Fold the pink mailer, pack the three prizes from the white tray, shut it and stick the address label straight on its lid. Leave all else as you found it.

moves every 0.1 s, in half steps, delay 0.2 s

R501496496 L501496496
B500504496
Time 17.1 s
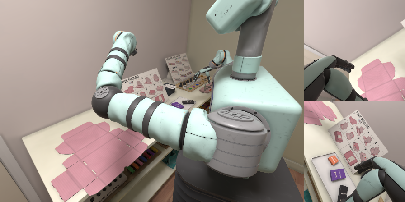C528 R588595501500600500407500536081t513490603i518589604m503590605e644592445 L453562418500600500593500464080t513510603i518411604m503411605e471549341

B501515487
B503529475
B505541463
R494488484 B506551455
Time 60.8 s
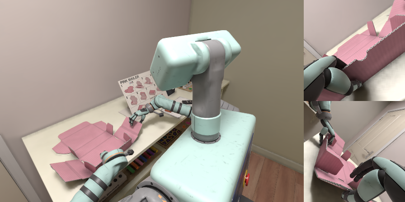C528 R474636433459589480420454461031t512517605i517561606m503561605e579623432 L448653377498596528580519443000t513463603i518454606m504453604e434627285

R459454450507500483500 L499518498
R454464445506500485500
R453472440506500485500
R457480441506500485500t501502500
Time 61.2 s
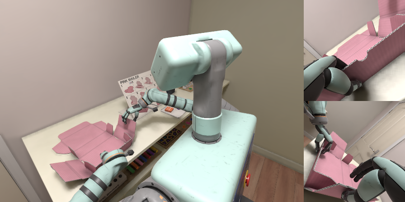C528 R467626423470594485415466459032t512517605i517561606m503561605e570613439 L448653377498596528580519443000t513463603i518454606m504453604e433627285

R464488454505500489500
R495492494500500500500
R530494540495500511500
R553502568491500516500t501502499
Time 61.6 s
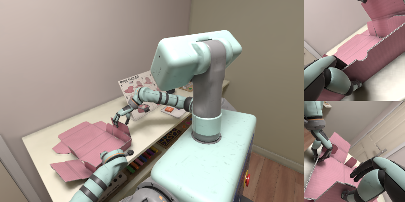C528 R459623413478597489413476457031t513517605i517561606m503561605e556608441 L448653377498596528580519442000t514463603i518454606m504453604e433627285

R556504571491500516500
R539488537494500513500
R519472499498500508500t499500500e524502497
R506478487
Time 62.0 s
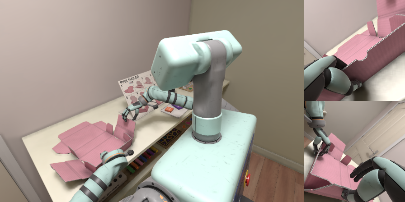C528 R470623426468593484416464460030t513519604i517561606m503561605e570610441 L448653377498596528580519442000t513463603i518454606m504453604e433627285

R500490494t499499501
hold
hold
R466500511511484493500t500498500i500502500m500502500 Lt503475486i498521489m500508496
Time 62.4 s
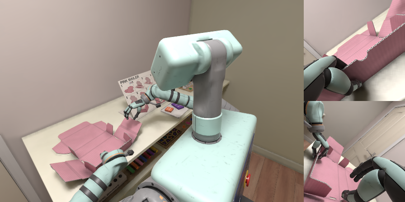C528 R471619424465592484417462460030t513518604i517561606m503561605e573610440 L448653377498596528580519442000t513463603i518454606m504453604e433627285

R433502522521468485500t500496500i500505500m500504500 L501516498t501491496i499507497m500503499
R410508528527462481500 L504498493497498497500t500501500i500499500m501500500
R399518530531464480500 L512476487t500501500m500499500
R398532528530472484500 L522450483498498499500t500501500i500499500m500499500
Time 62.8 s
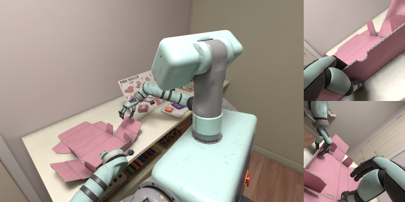C528 R462620428474596488422472444036t512515605i517564606m503564605e562607442 L449653377498596528580518443000t513463603i518453606m503452604e434627285

R406542522527482487500 L527430481t501501500i500498500m500498500
R424542517522490490500 L518424495496502499500t500506500i500493499m500494500e496488534
R442536514517494492500 L501426519491508495500t500514500i500489499m500489500
R468522509511496497500 L469448555486516492500t500522500i500485499m500484500
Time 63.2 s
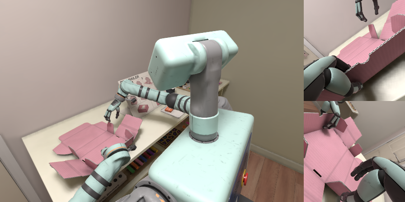C528 R441629435488599503433494426039t512514605i517566606m503565605e532600437 L452642374499597526581516443003t513467603i518451606m504450604e436629287

R491508503 L444476583482520490500t500521501i500484500m500482501
L443510585481518492500t500519501i500483500m500481501
L454540572487516496500t500517500i500483500m500482500
L472558546491512502500t500513500i500487500m500487500
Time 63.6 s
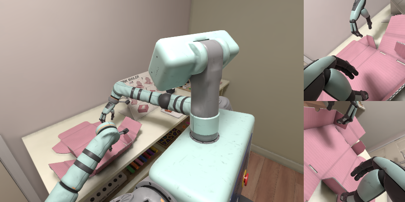C528 R435633437490599509435500424039t512514605i517566606m503565605e521597431 L444634387507599514574504433044t513489604i518433605m504431605e431619299

L485562521497508503500m500494500
L494542507m500499500
L498516499501500502500
L501500498
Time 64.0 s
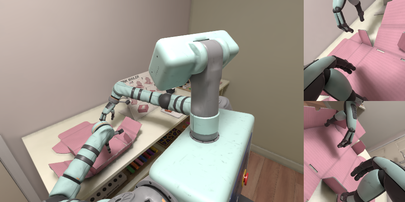C528 R435633437490599509435500424039t512514605i517566606m503565605e522597431 L439646396508599507568499427074t513504604i518417605m504416606e433618305

hold
hold
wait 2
R505496497
hold
